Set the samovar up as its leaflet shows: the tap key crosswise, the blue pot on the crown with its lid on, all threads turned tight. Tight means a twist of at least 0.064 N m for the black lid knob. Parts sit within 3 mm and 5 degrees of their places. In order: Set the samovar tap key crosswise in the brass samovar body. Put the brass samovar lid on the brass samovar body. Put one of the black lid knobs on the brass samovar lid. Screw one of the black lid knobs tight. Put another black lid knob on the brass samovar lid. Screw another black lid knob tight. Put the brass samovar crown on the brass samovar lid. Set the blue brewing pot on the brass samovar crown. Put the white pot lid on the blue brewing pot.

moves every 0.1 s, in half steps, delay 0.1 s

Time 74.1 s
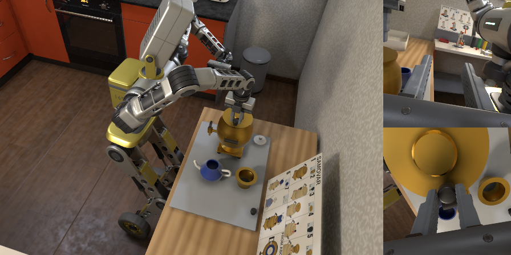C547 R554742486500600500583500445023e497660452 L530732544463488408407500537040e499708635

R501500498498528499500
R503500499499510497500
hold
hold
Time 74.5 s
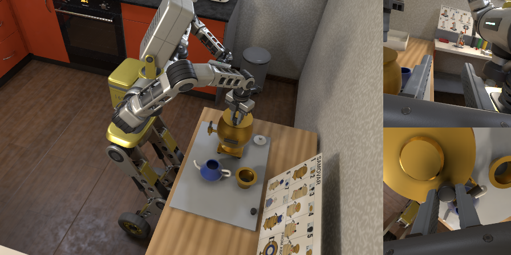C547 R554742486500600500571500430023e496659453 L530732544463488408407500537040e499708635

R503500499500496500500
R503500499500492500500
R503500499500492500500
R502500501500492500500
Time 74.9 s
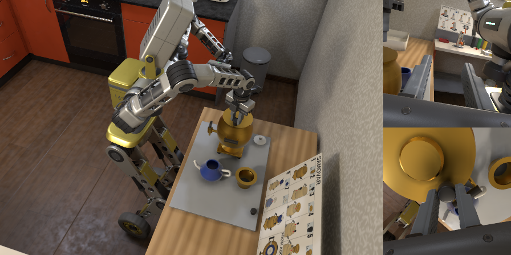C547 R554742486500600500574500432023e497660453 L530732544463488408407500537040e499708635

hold
hold
hold
R500500500500500500510
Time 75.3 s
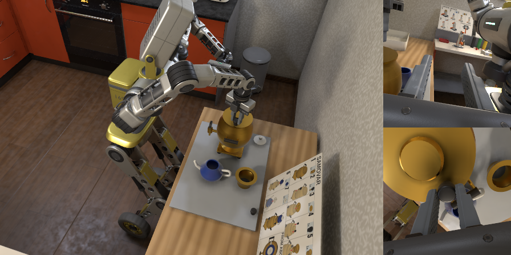C547 R555742486500600500575500434023e497660452 L530732544463488408407500537040e499708635

R500500500500500500508
hold
hold
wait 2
R498480499500496500500
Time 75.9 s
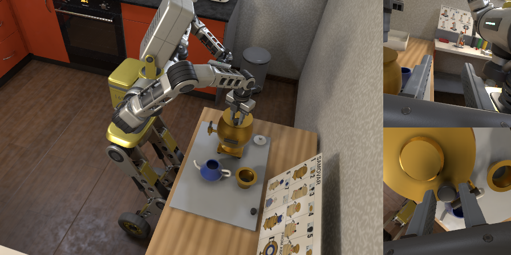C547 R555742486500600500575500434031e497660452 L530732544463488408407500537040e499708635

R501466494500486500500
R505476477500462500500
R510500457500438500508
R515518438500422500500
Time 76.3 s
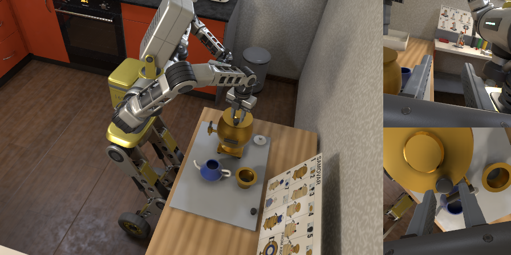C547 R555738483500600500587500451031e497661446 L530732544463488408407500537040e499708635

R515526430500416500500e515538427
R518530426500416500500e514544424
R520532423500416500500
R519534420500416500500
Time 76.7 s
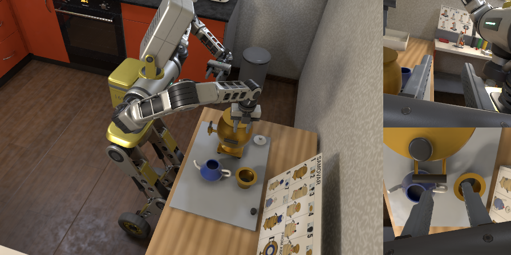C547 R559743467500600500599500511039e499670431 L530732544463488408407500537040e499708635

R518536422498416499500
R518540422498414499500
R519540420500414500500
R519542420500416500500
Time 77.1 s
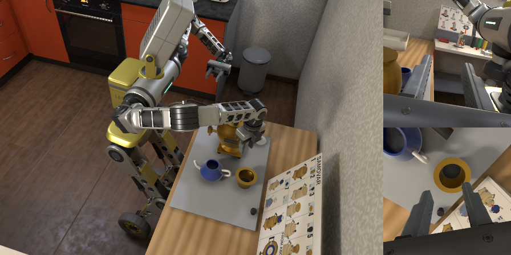C547 R563752450500600500573500569039e500680419 L530732544463488408407500537040e499708635

R519544420500416500500
R519544420500414500500
R519546420498414499500
R520550423498414499500
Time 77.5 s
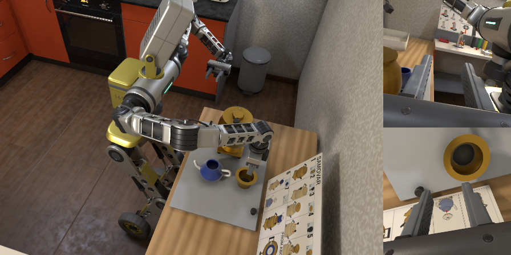C547 R568761432499600500517500599039e500692412 L530732544463488408407500537040e499708635

R519552424500416500500e503546488
R517556428500416500500e509546494
R515558434501418498500
R512554454501432498500
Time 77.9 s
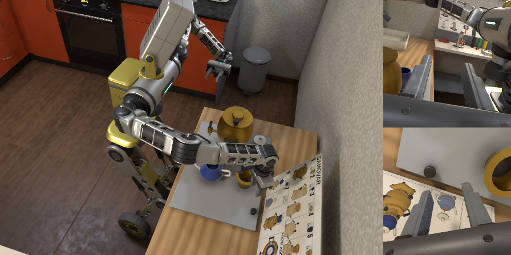C547 R572773416499600500455500589039e502703410 L530732544463488408407500537040e499708635

R508544472498452499500
R504524490498474499500
R501508498
R500500500500498500500
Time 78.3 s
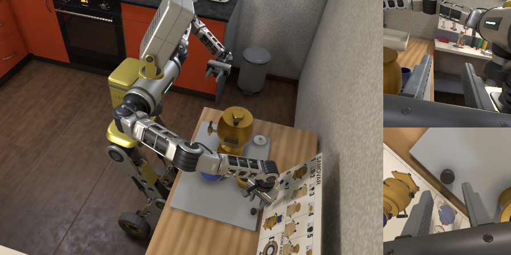C547 R573781411500600500431500572039e503708410 L530732544463488408407500537040e499708635

hold
R500500500
R500502500
R500516500
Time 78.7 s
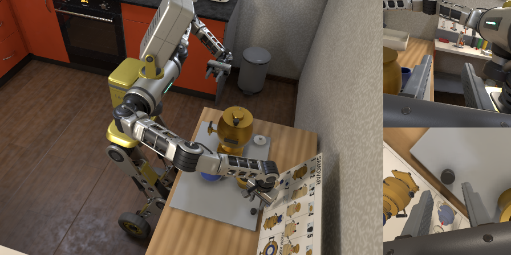C547 R573781411500600500430500572039e503708410 L530732544463488408407500537040e499708635

R499532502500502500500
R499548502
R499554502
R500548500
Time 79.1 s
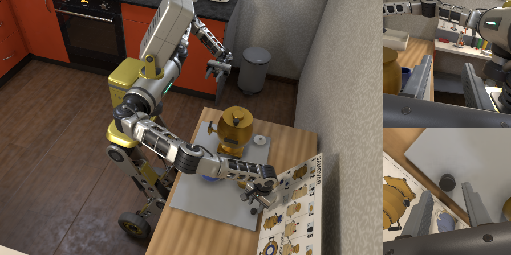C547 R573790411500600500431500572039e504713411 L530732544463488408407500537040e499708635

R501532498
R500516500
hold
hold
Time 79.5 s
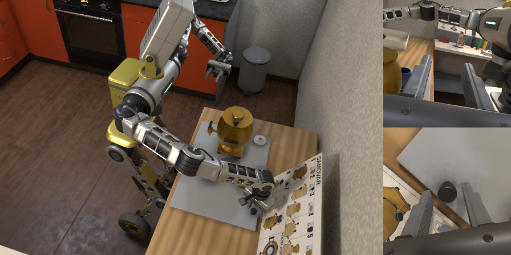C547 R573795411500600500431500572039e505716412 L530732544463488408407500537040e499708635

hold
R500500500500500500461
hold
R500500500
hold
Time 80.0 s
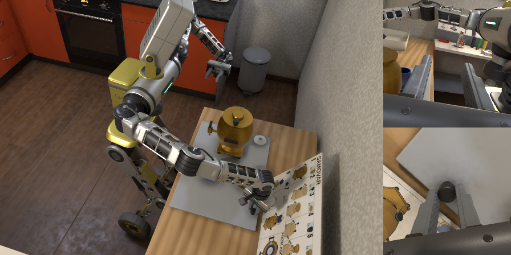C547 R573795411500600500431500572023e505716412 L530732544463488408407500537040e499708635

R500486500
R500460500500498500500
R501430503500494500500
R498406511500486500500
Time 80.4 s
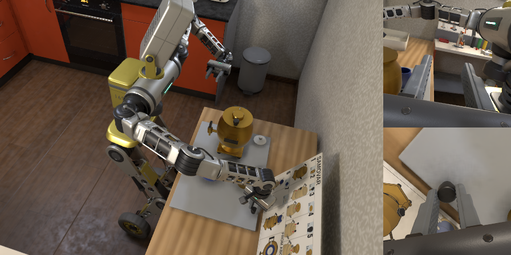C547 R573789411500600500430500571023e504711411 L530732544463488408407500537040e499708635

R497392520500478500500
R495388530500472500500e488436500
R494392543501466503500e492440509
R495398558501460503500e493446515
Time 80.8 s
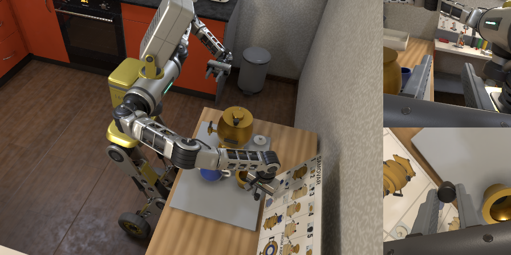C547 R572766416501600500418501558023e501698410 L530732544463488408407500537040e499708635

R494408570500454500500e497452517
R491416579500448500500e499456521
R490424588500442500500
R490434595502440501500
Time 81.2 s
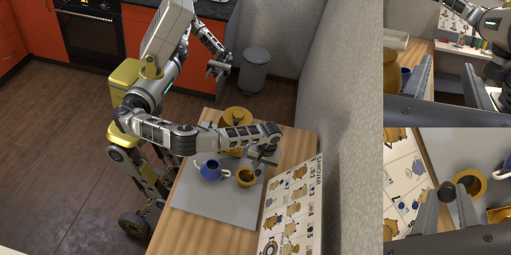C547 R570746432501600500403501524023e501688415 L530732544463488408407500537040e499708635

R491444602502438501500
R490454607500434500500
R489464609500432500500
R488472610500432500500
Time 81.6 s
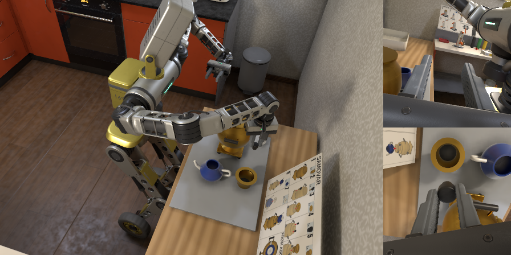C547 R568734455500600500403500475023e504683423 L530732544463488408407500537040e499708635

R489478613500430500500e524484557
R489484616500428500500
R488494617500428500500
R488502615502426501500
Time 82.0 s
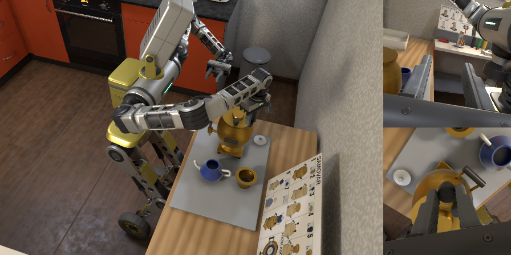C547 R565730480500600500430500429023e510681437 L530732544463488408407500537040e499708635

R489512613502426501500
R488524610500426500500
R491532591500434500500
R495536558500448500500
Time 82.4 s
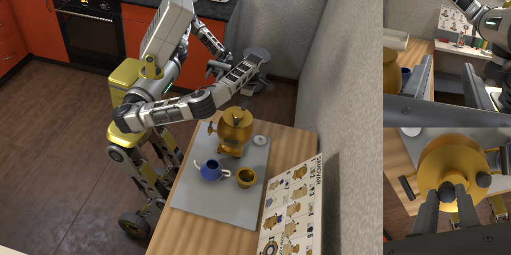C547 R562733504500600499478499402023e515686452 L530732544463488408407500537040e499708635

R496528528501468498500
R498514511
hold
hold
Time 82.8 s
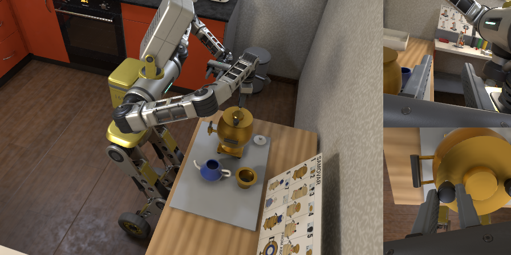C547 R561738510501600500498500400023e516688454 L530732544463488408407500537040e499708635

hold
R501502498
R501506498
R501508498
R501508498501500503500
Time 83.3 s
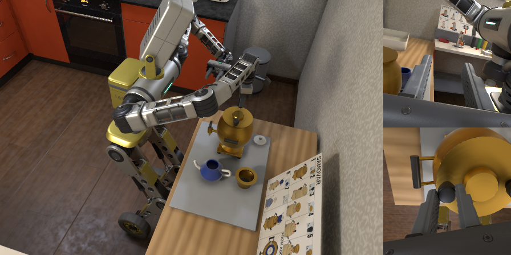C547 R562739510500600500497500400023e516688454 L530732544463488408407500537040e499708635

R500510500
R500510500500500500500
R500510500
R500508500
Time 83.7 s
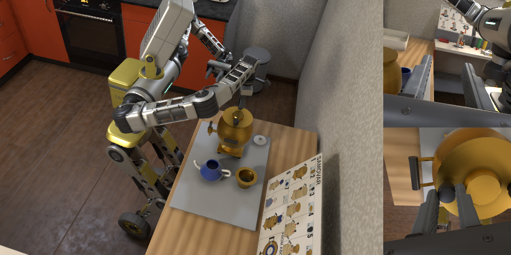C547 R562741510500600500497500400023e517689453 L530732544463488408407500537040e499708635

R500506500
hold
hold
R500502500500534500500
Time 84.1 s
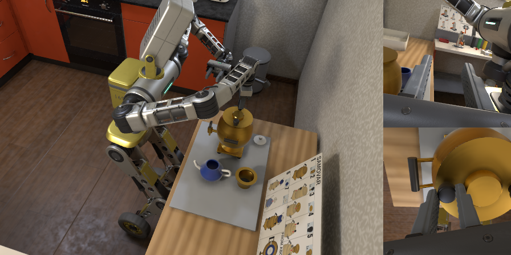C547 R562742510500600500497500400023e517690453 L530732544463488408407500537040e499708635

R500502500500570500500e496488502
R500502500500592500500
R500502500500602500500
R500502500500608500500
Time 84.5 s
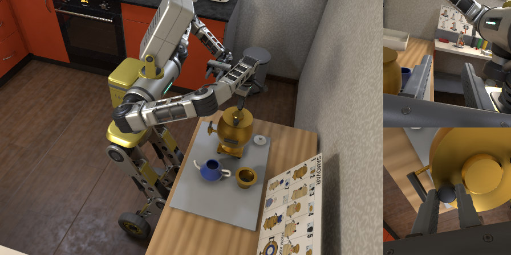C547 R562742510500600500438500421023e516687454 L530732544463488408407500537040e499708635

R500502500500610500500e491480506
R500502500500608500500
R500502500500608500500
R500502500500610500500
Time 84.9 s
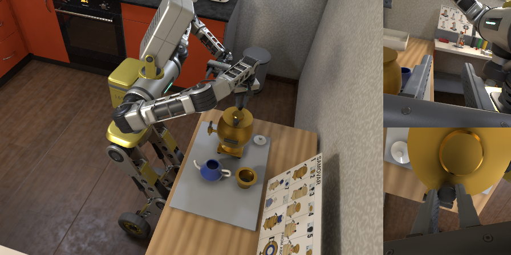C547 R562742510500600500400500492023e514683455 L530732544463488408407500537040e499708635

R500502500500610500500
R500502500500608500500e488478511
R500502500500608500500
R499502502500608500500
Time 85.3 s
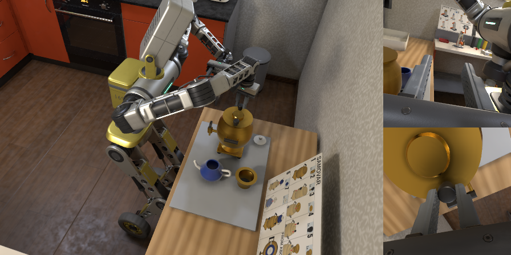C547 R562742510500600500426500568023e512679458 L530732544463488408407500537040e499708635

R499502502500610500500
R500502500502610501500
R500502500502608501500
R500502500499608502500
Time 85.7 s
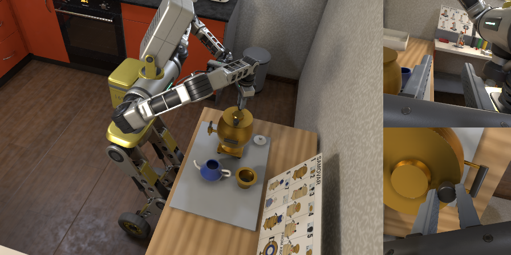C547 R562742510500600501500499600023e510675460 L530732544463488408407500537040e499708635

R500502500499610502500e496494510
R500502500500610500500e500500500
R500502500500608500500e501502498
R500502500500608500500
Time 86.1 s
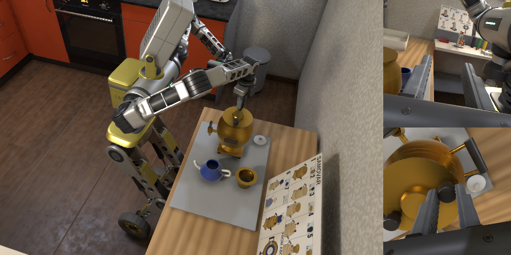C547 R562742510500600500573500568023e509674461 L530732544463488408407500537040e499708635

R500502500500608500500e502500501
R500502500499610502500e504504498
R500502500502610501500e503502499
R500502500500608500500
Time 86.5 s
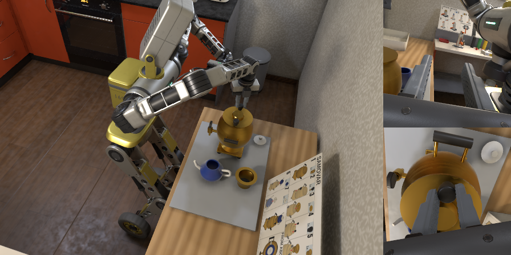C547 R562742510500600500600500492023e509674462 L530732544463488408407500537040e499708635

R500502500499604502500
R500502500500582500500
R500502500500552500510
R500502500500526500508
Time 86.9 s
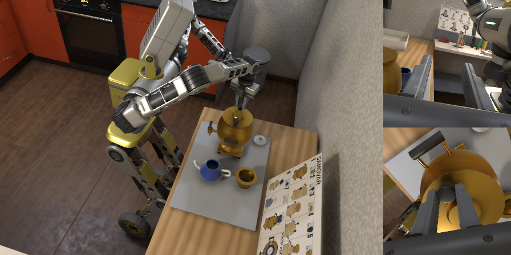C547 R562742510500600500577500437031e507672465 L530732544463488408407500537040e499708635

hold
hold
hold
hold
R500500500502464501500
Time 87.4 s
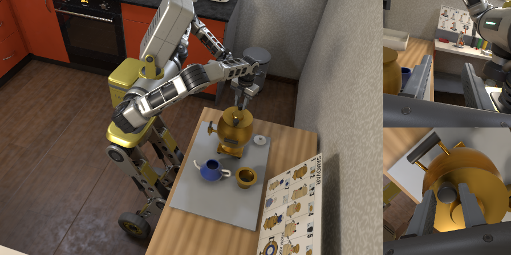C547 R562742510500600500575500434031e507671465 L530732544463488408407500537040e499708635

R500498500502428501500
R501498498500406500500
R500500500500396500500
R500500500500392500500
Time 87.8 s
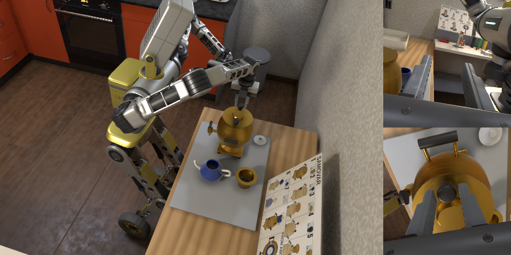C547 R562742510500600500600500493031e510675461 L530732544463488408407500537040e499708635

R500500500501390498500e509514485
R499500502501388498500
R499500502500390500500
R500500500500390500500
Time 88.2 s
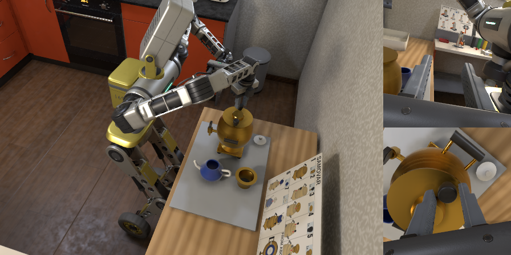C547 R562742510500600501572500570031e512678458 L530732544463488408407500537040e499708635

R501500498500390500500
R500500500500390500500
R500500500500390500500
R500500500501388498500
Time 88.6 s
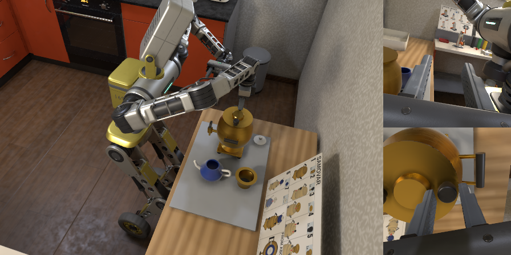C547 R562742510499600500497500600031e514683456 L530732544463488408407500537040e499708635

R500500500501388498500
R500500500500390500500
R500502500500390500500e506512499
R500502500500390500500
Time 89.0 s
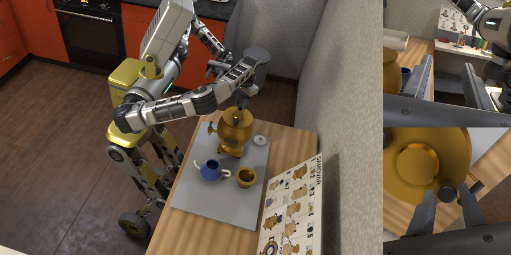C547 R562742510500600500423499564031e516687454 L530732544463488408407500537040e499708635

R500500500500390500500
R500500500500390500500
R500500500500390500500
R500500500502388501500
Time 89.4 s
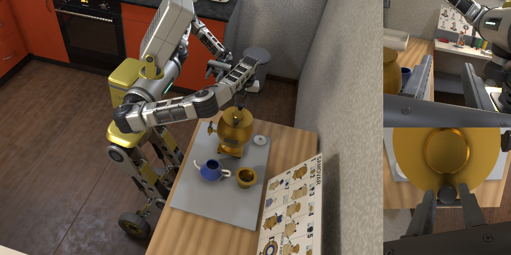C547 R562742510499600500401499487031e517690453 L530732544463488408407500537040e499708635

R500500500503394499500
R500500500501418498500
R500500500500446500500
R500500500500474500500
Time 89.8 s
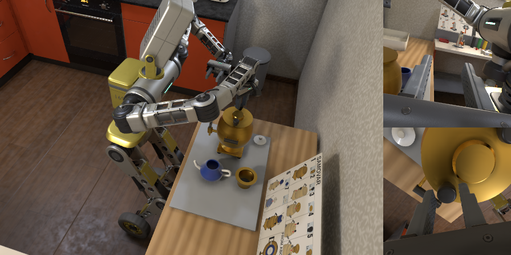C547 R562742510500600501427500431031e518693453 L530732544463488408407500537040e499708635

R500500500500492500487
R500500500
hold
hold
R500500500500506500494
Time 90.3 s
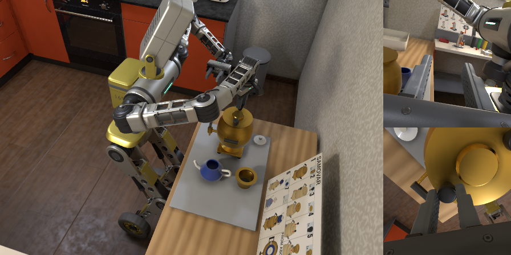C547 R562742510500600500430500429023e518693453 L530732544463488408407500537040e499708635

R500500500500536500500
R500500500500568500500
R500500500500592500500
R500500500499604502500e494480506
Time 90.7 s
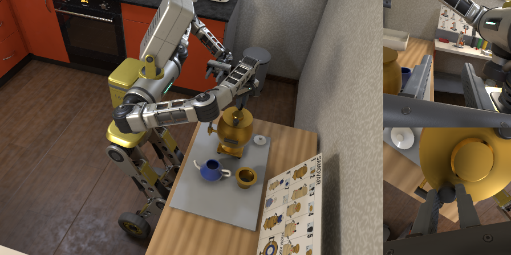C547 R562742510500600501410500457023e517691453 L530732544463488408407500537040e499708635

R500500500499610502500
R500500500499610502500
R500500500500610500500
R500500500500612500500
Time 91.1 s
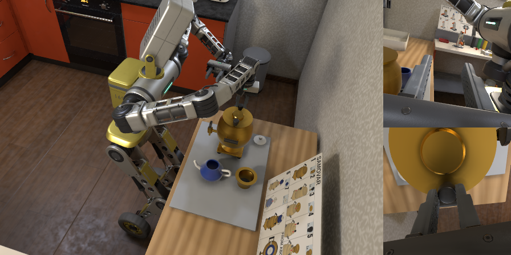C547 R562742510499600501407499537023e516687454 L530732544463488408407500537040e499708635

R500502500499612502500
R500502500499610502500
R500502500500610500500
R500502500498610499500
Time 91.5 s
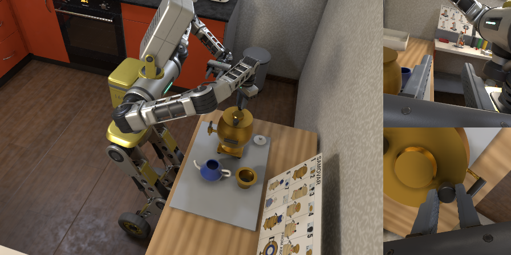C547 R562742510499600501466499594023e515684455 L530732544463488408407500537040e499708635

R500502500499610502500e489476514
R500502500499610502500
R500502500497612501500
R500502500497612501500
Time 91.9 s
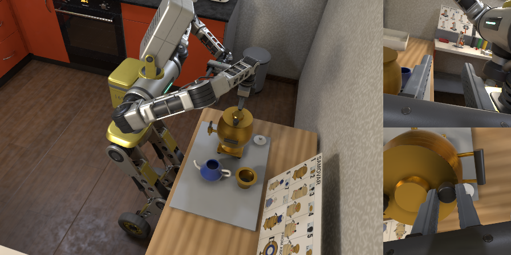C547 R562742510500600501547500588023e513679457 L530732544463488408407500537040e499708635

R500502500499610502500
R500502500499610502500
R500502500499610502500
R498502499499610502500
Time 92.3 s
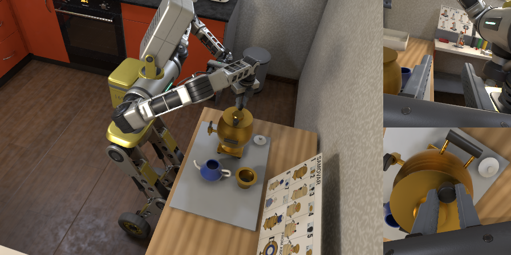C547 R562742510500600501597500524023e510676460 L530732544463488408407500537040e499708635

R498502499499610502500
R498502499499606502500
R500502500499582502500
R500502500499552502510
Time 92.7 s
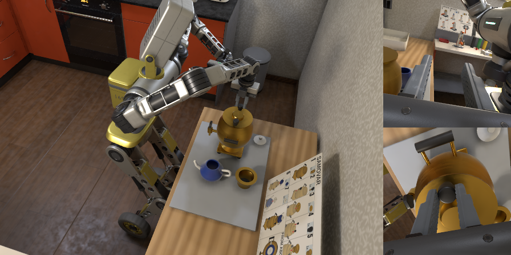C547 R562742510500600501585501448023e508672464 L530732544463488408407500537040e499708635

R500502500500526500508
hold
hold
hold
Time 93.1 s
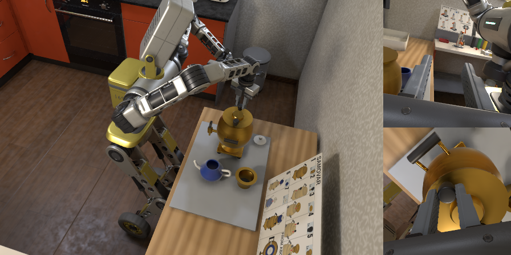C547 R562742510500600500575500434023e508672465 L530732544463488408407500537040e499708635

hold
hold
R500498500500500500500
hold
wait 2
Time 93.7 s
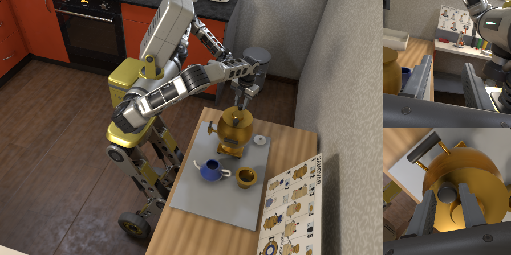C547 R562742510499600500575501434031e508672465 L530732544463488408407500537040e499708635

R500500500500464500500
R500500500500428500500
R500500500500408500500
R500500500500396500500
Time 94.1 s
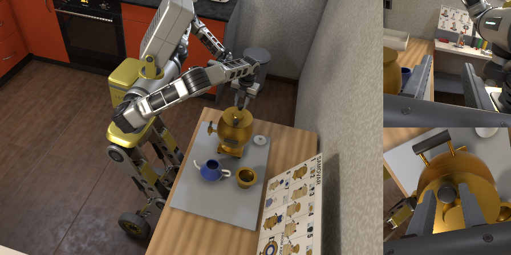C547 R562742510499600500596501473031e509674462 L530732544463488408407500537040e499708635

R500500500500390500500
R500500500500390500500e507514488
R500500500500390500500
R500500500500390500500
